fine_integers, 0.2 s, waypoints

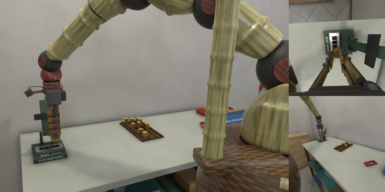R 447 625 890, 0 -1 -100, 95 32 -1, 19. Camera -480 420 1281, 96 -15 -25, -14 -99 3
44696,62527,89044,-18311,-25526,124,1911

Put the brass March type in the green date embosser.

44308,62597,88534,-18309,-25522,123,963
